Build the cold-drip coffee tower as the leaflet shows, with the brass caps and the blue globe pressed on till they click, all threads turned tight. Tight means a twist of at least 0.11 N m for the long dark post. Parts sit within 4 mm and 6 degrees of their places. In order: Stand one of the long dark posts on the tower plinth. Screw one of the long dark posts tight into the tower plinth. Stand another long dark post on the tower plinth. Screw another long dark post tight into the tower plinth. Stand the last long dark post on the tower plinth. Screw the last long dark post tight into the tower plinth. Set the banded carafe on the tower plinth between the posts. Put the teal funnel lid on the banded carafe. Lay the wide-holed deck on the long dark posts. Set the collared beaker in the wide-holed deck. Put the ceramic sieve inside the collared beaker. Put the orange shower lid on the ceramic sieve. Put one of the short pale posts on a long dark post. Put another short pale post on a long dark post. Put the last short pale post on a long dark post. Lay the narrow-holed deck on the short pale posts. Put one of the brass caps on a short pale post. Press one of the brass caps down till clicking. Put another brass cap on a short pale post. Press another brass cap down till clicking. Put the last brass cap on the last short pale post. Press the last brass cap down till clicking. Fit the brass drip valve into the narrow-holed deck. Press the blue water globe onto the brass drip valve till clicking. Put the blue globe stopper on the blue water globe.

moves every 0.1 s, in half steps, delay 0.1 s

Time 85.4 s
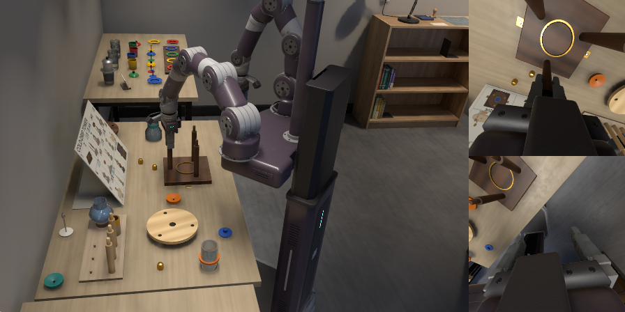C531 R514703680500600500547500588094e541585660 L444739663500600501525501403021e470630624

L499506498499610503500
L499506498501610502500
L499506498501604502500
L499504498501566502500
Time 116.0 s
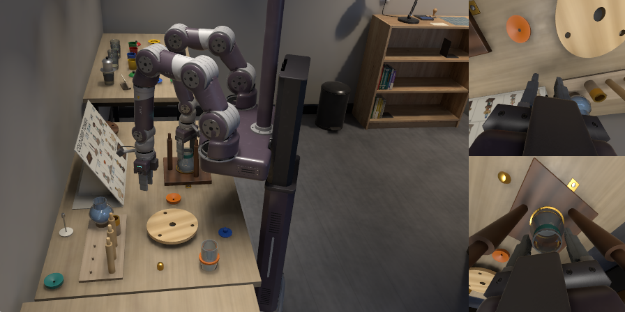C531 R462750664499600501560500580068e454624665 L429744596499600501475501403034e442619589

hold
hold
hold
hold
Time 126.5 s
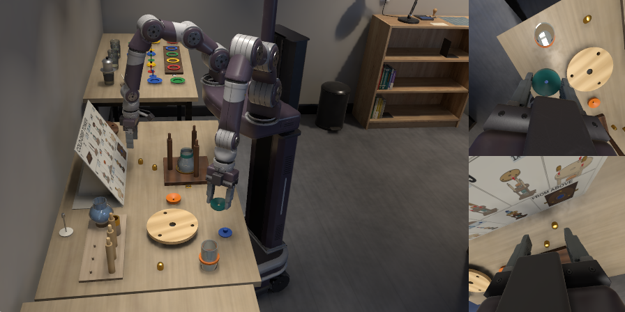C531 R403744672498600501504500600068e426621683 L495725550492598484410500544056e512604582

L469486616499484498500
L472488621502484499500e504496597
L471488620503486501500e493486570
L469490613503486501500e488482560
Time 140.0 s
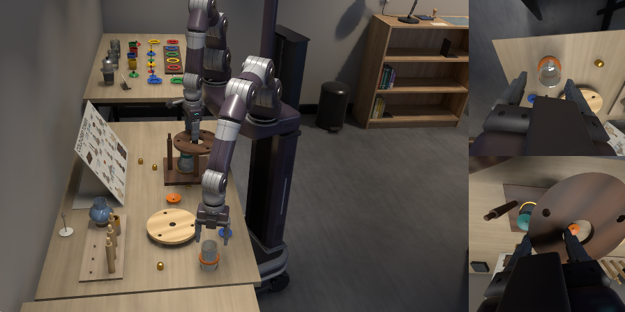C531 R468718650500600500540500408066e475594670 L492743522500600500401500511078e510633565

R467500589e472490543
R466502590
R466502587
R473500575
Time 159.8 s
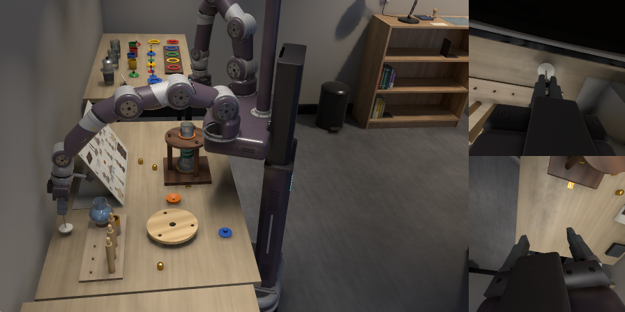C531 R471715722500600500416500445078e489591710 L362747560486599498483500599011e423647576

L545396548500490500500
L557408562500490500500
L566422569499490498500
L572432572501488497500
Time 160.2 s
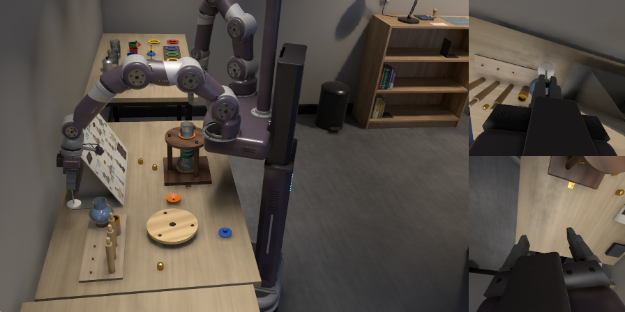C531 R471715722500600500416500445078e489591710 L371726570485599497476500597011e431623582

L574438575501488497500
L575440577502490499500
L579442580502490499500
L579446580501490497500
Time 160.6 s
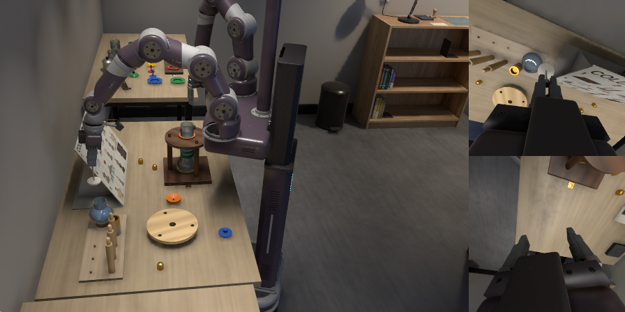C531 R471715722500600500416500445078e489591710 L386712586486599495468500595011e444606592

L579450580501490497500
L579454580502488499500
L580458581502488499500
L584460584501490497500
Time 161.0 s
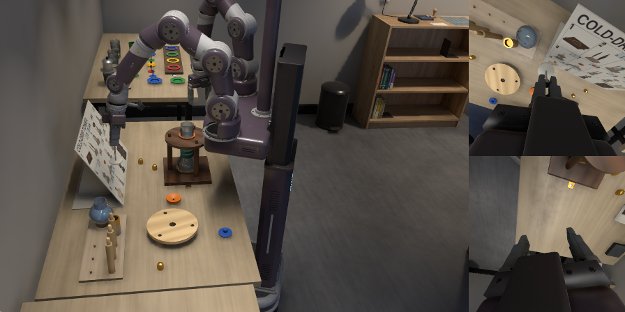C531 R471715723500600500416500445078e489591710 L403701604486599494461500592011e459595601

L584466584501490497500
L584470584502490499500
L583474582502490499500
L584476584502488499500
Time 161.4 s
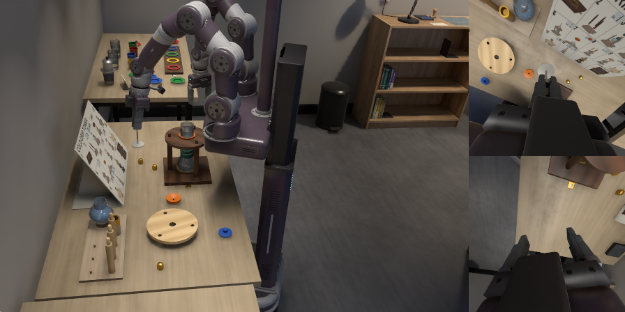C531 R471715723500600500416500445078e489591710 L421694622487599493453500589011e473588607

Re502500499 L585478586502488499500e534480520
Re503500498 L585482586502490499500e525482525
L583486587503490498500
L585490587503490498500
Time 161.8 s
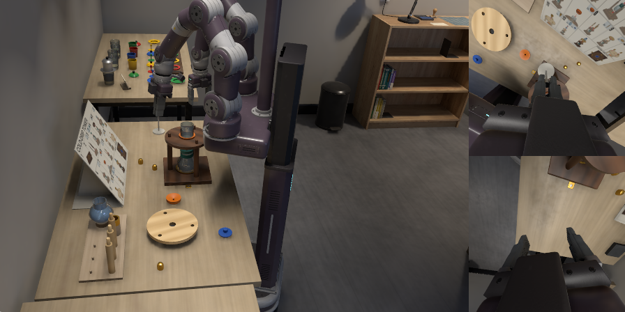C531 R471715723500600500416500445078e489591710 L438690641487599491446500584011e482585611

L582494585502490499500
L577496581501490497500
L564498565503492496500
L546498545503494498500
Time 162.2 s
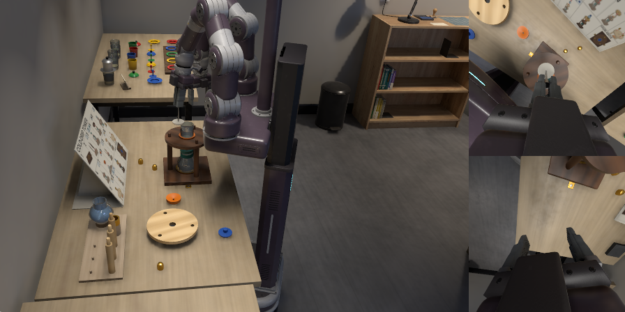C531 R472715723500600500416500445078e490591710 L456688659488599490440501580011e486586619

L524498523
hold
L502500499
hold
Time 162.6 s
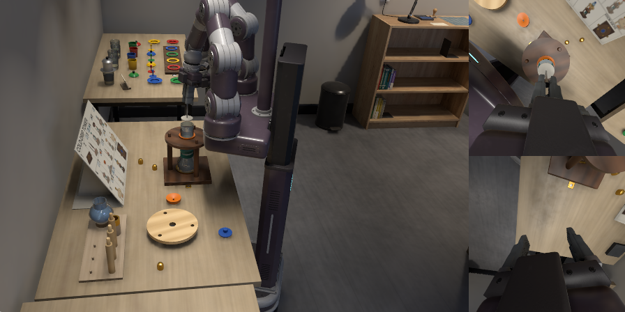C531 R472715723499600500416499445078e490591710 L462688666489599491438500578011e487586622

L502498499
hold
L501508497
L501524497502500499500
L501530497
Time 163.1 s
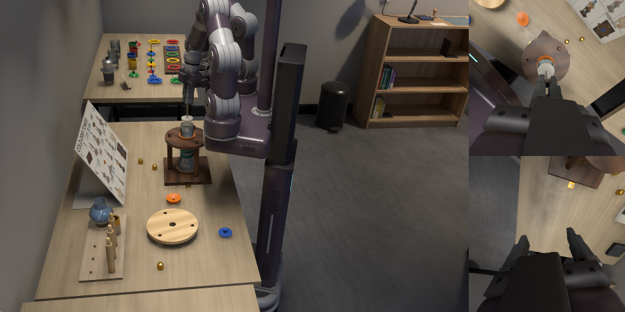C531 R472715723499600500416499445078e490591710 L462689666489599491438500579011e487587622

L501524497
L503528496
L503540496
L501552497
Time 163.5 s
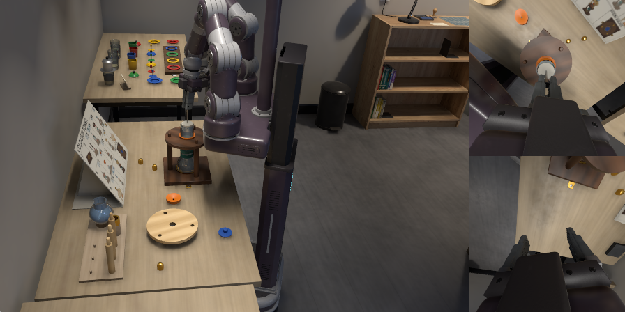C531 R472715723499600500416499445078e490591710 L462696666490599492438500578011e486589625

L502556499
L502558499
L501556497
L501548497
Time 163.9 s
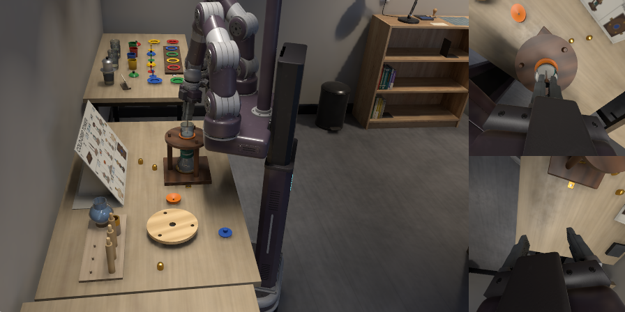C531 R472715723499600500416499445078e490591710 L462708666490599492438500578011e483595633

L503534496
L502518499
L501508497
L501500497502500499500
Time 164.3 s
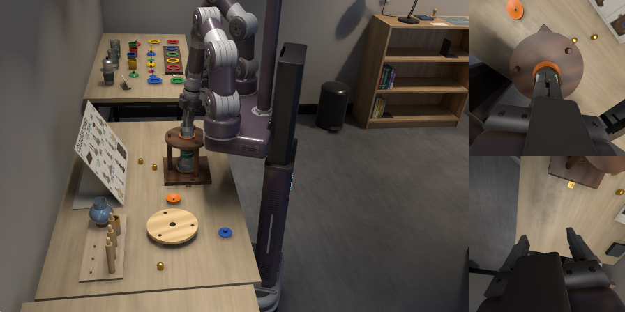C531 R471715723499600500416499445078e490591710 L462717666489599492438500578011e481600638

hold
hold
L502498499500500500506
hold
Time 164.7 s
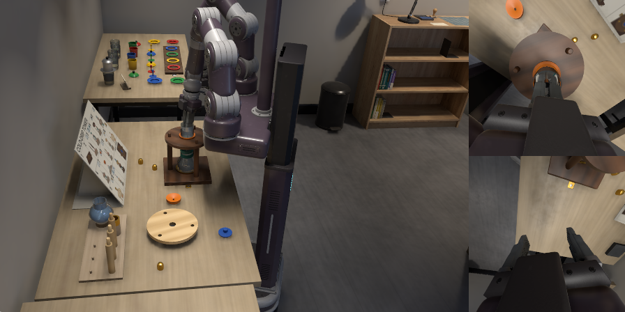C531 R472715723499600500416499445078e490591710 L462717665490599492438500578011e481600638

hold
hold
L499488498
L499468498
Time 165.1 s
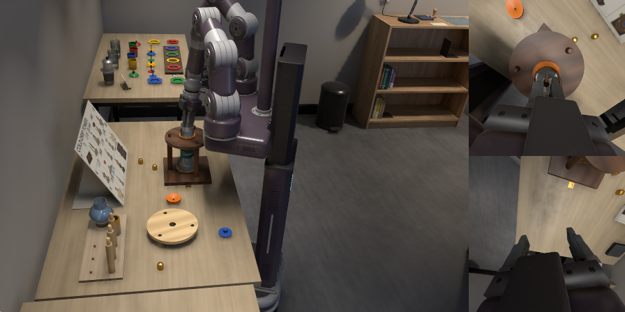C531 R472715723499600500416499445078e490591710 L463717666490599492438500578017e481600638

L491456489501494502500
L476456470500484500500
L457472451500474500500
L437492432500468500500
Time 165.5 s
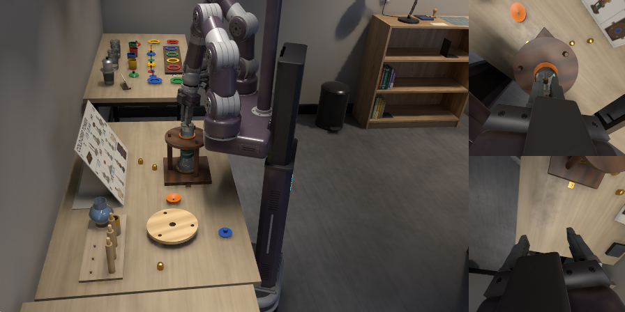C531 R472715723499600500416499445078e490591710 L460709663490599492434499575017e481595631

L427506422498464501500
L423510419498462501500
L423508419498462501500
L423508419498462501500
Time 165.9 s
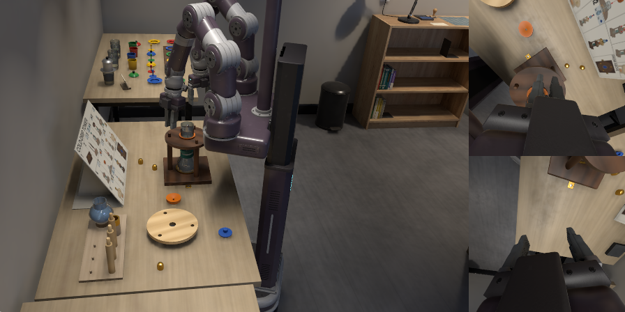C531 R471715723499600500416499445078e490591710 L445709648493599490417500555017e473594624

R498494480500506500504 L426508420498464501500
R493488451500514500500 L425508418498464501500
R487482420500522500500 L422510418497462504500
R482478398500530500500 L423510419497462504500
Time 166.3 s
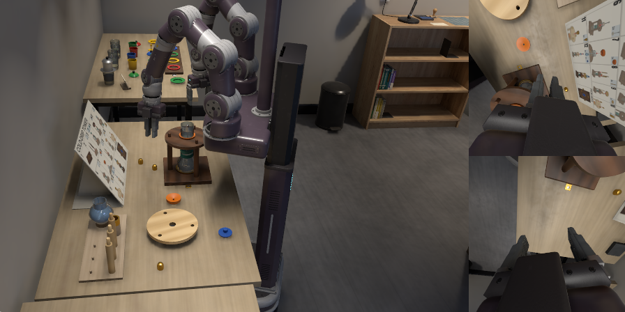C531 R471714718499600500414499450082e490590706 L428711631497599489405501530017e462596617

R480480387500534500500e516488429 L424508421498464501500
R480484383500534500500e514498460 L428508424498466501500e446522466
R482488382498534501500 L438508434497470502500
R481490380498534501500 L452506451497478504500
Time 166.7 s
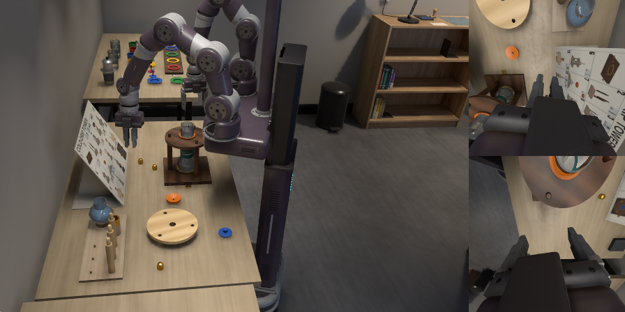C531 R467710695500600502404500471082e492588692 L411713614500599488400501503017e451600609

R479498381496534500500 L472504470499486503500
R482504382496534500500 L489500488
R482512382496534500500
R482520382496534500500
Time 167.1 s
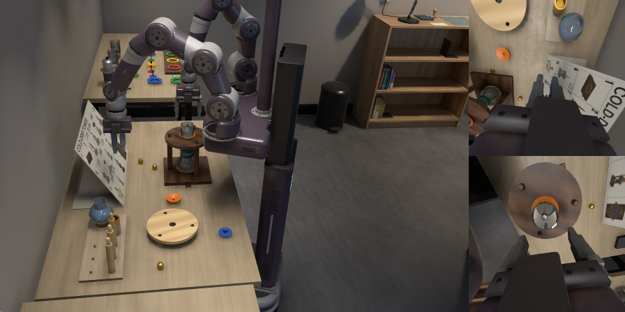C531 R462709670499600502400499497082e490589679 L404714606501599487400500491017e446603606

R482532386496534500500 L502498499
R482542391496534500500
R482550393496534500500
R484556397497534499500
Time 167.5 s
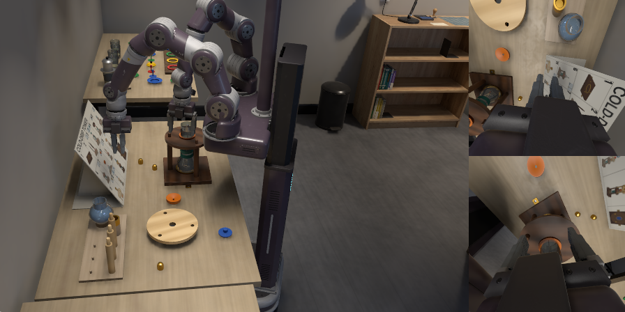C531 R459715648500600502402499519082e483596663 L404714606501599487400500492017e447603606

R484562401498534501500
R485568408497532502500
R486578418496532500500
R489592431496530500500
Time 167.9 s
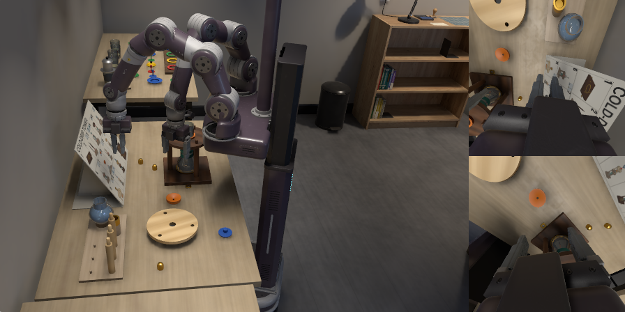C531 R455730623500600502411499546082e477611647 L404714606501599487400499492017e447603606

R491600448497522502500
R496606468
R498596485498504501500
R502574495
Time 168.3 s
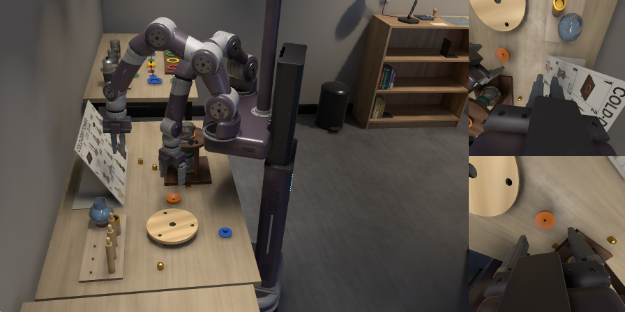C531 R453748612500600501419500559082e472631635 L404714606501599487400500492017e447603606

R502544499
R501518502
hold
hold
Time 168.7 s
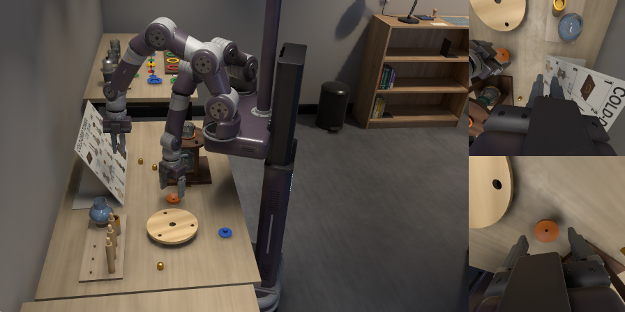C531 R452762611500600501420500560082e470641633 L404714606501599487400500492017e447603606

hold
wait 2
R502498503 L502496503
hold
hold
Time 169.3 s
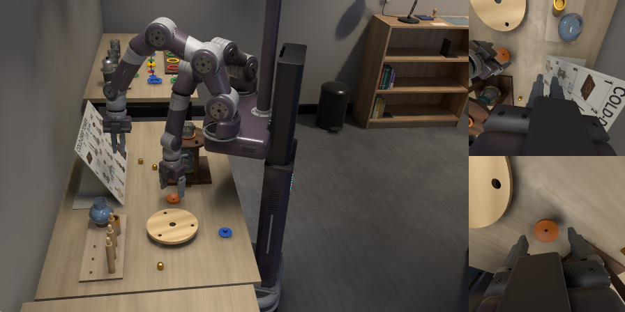C531 R452762611500600501420500560082e470641633 L404714606501599487400500492017e447603606

hold
R505522502
R508542502
R508540502
R504528503498498501467
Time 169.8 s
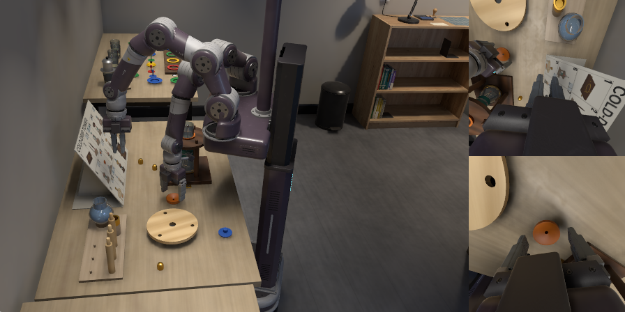C531 R453767611500600501420500560082e470645632 L404714606501599487400500492017e447603606

R504514503
hold
hold
R500498500
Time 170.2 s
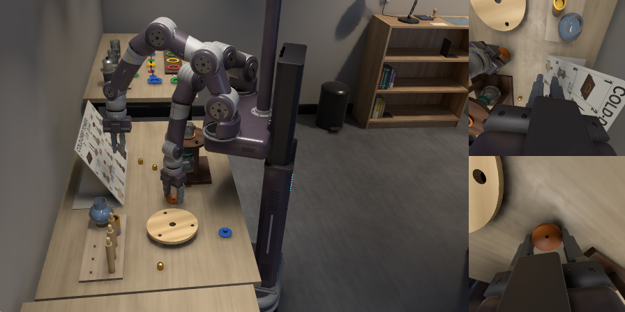C531 R454771611500600500419500559058e470649632 L404714606501599487400500492017e447603606

hold
hold
hold
R502470503
R503438505
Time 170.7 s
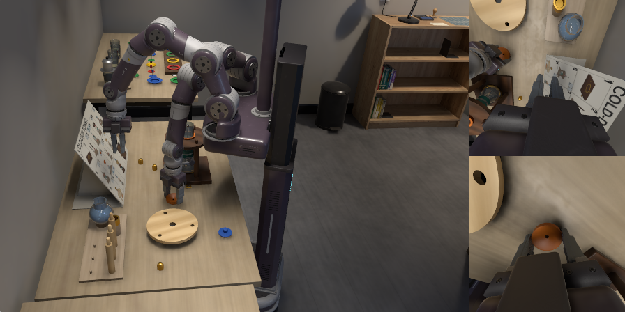C531 R453771611500600500420500559058e470649632 L404714606501599487400500492017e447603606

R505414513
R505400522
R508396535
R511400544
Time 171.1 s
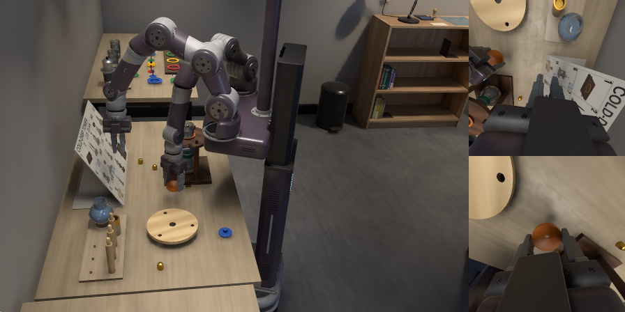C531 R454754614499600499419500559058e472632636 L404714606501599487400500492017e447603606

R512404555
R514408561
R514412566
R517416571
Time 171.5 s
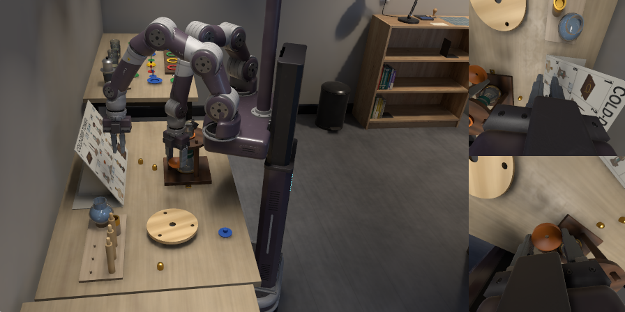C531 R455735623499600499419500559058e476612647 L404714606501599487400500492017e447603606

R517418575
R517422580
R517428584
R519436588
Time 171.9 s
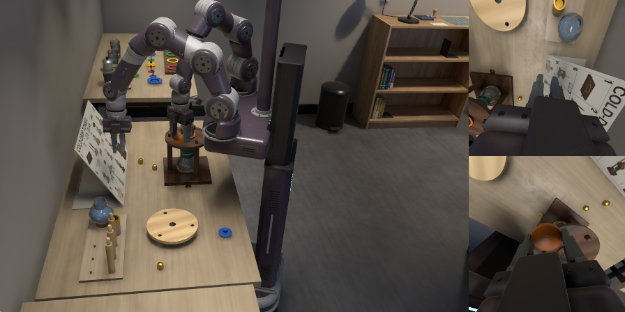C531 R458715640499600499419500559058e484596662 L404714606501599487400500492017e447603606

R519448592
R519462588
R516490565
R511514540
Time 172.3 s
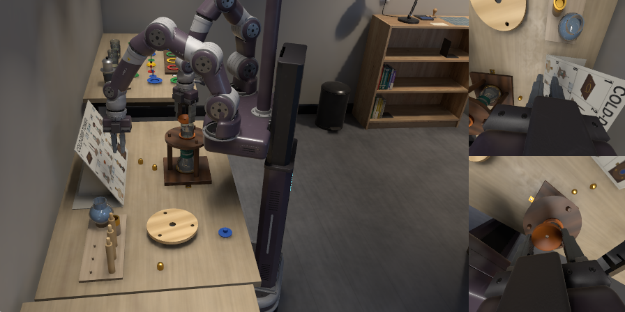C531 R461704659500600499420501559058e494587677 L404714606501599487400500492017e447603606

R506514519
hold
R501500502
hold
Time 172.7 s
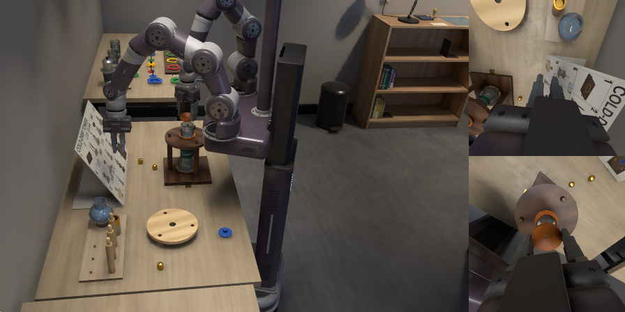C531 R462706664500600500419500559058e493587678 L404714606501599487400500492017e447603606

R503502501
R504516500
R504530500
R503530501500502500500
